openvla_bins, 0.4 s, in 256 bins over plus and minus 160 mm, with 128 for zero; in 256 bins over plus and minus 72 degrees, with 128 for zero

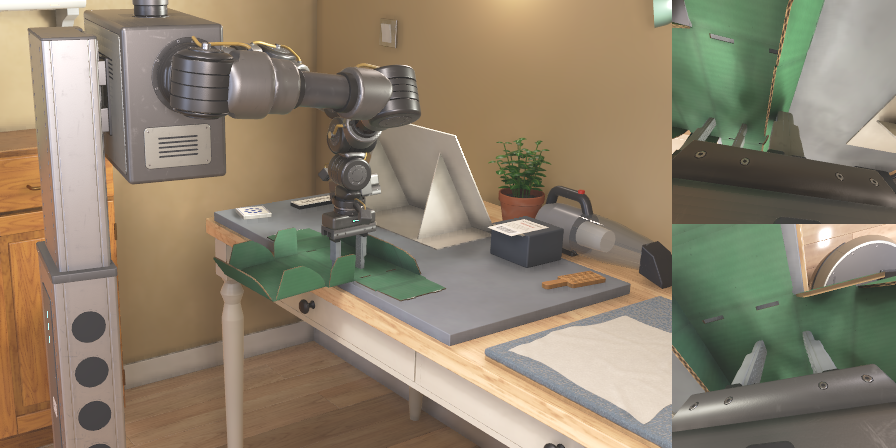R 26 89 2078, -1 96 29, -82 16 -55, 52. L 56 12 2189, 14 99 9, 81 -16 56, 0. Base. Camera 733, 1 -96 -29

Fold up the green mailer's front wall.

128 128 128 128 128 128 121 153 124 176 128 127 128 0 128 128 128
